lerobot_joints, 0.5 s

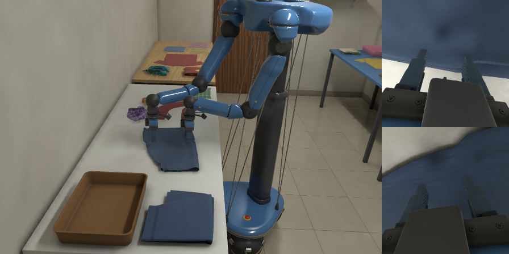R joints -9 29 62 0 -91 30, 603 -136 59, 0 0 -100, -36 -93 0, 62. L joints -36 12 89 -1 -98 15, 435 -38 60, 4 -1 -100, -35 -94 0, 59. Torso joints 747. Base. Camera 1167 1392 950, -41 -79 -45, -89 46 2
{"right_j1.pos": -8.6, "right_j2.pos": 29.4, "right_j3.pos": 61.8, "right_j4.pos": 0.1, "right_j5.pos": -91.1, "right_j6.pos": 29.6, "right_grip.pos": 66, "left_j1.pos": -35.9, "left_j2.pos": 11.6, "left_j3.pos": 88.5, "left_j4.pos": -0.8, "left_j5.pos": -98.1, "left_j6.pos": 15.1, "left_grip.pos": 63, "t1.pos": 747.1, "forward.pos": 0.0, "left.pos": 0.0, "turn_left.pos": 0.0}

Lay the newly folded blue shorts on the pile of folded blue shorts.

{"right_j1.pos": -7.6, "right_j2.pos": 28.0, "right_j3.pos": 63.9, "right_j4.pos": 0.2, "right_j5.pos": -91.8, "right_j6.pos": 32.4, "right_grip.pos": 62, "left_j1.pos": -40.3, "left_j2.pos": 11.7, "left_j3.pos": 87.9, "left_j4.pos": -0.9, "left_j5.pos": -97.7, "left_j6.pos": 15.7, "left_grip.pos": 63, "t1.pos": 747.1, "forward.pos": 0.0, "left.pos": 0.1, "turn_left.pos": 0.0}
